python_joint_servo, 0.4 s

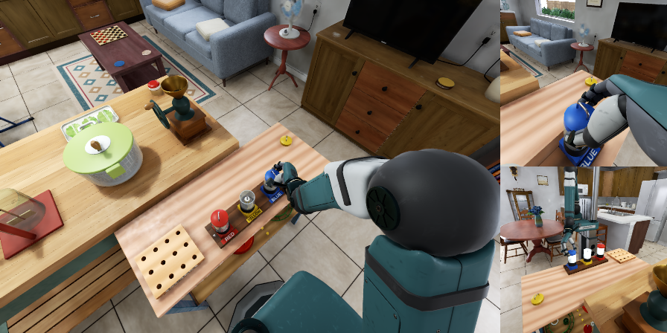R joints -59 32 130 -31 48, 300 474 133, -21 53 -82, 92 39 2, 50, tips 16 14 125, 24 79 126, 6 80 125. Torso joints 726. Base. Head 50 57. Camera -15 227 805, 35 42 -84, 77 -64 0
arm.servo_j([-1.036, 0.557, 2.264, -0.550, 0.839])
arm.gripper.move(0.050)
arm.move_thumb(0.016, 0.014, 0.125)
arm.move_index(0.024, 0.079, 0.126)
arm.move_middle(0.006, 0.080, 0.125)
torso.move(0.726)
base.move(0.000, 0.000, 0.000)
head.move(0.872, 0.995)

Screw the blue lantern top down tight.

arm.servo_j([-1.048, 0.526, 2.170, -0.301, 0.517])
arm.gripper.move(0.062)
arm.move_thumb(0.016, 0.008, 0.125)
arm.move_index(0.024, 0.085, 0.126)
arm.move_middle(0.006, 0.085, 0.125)
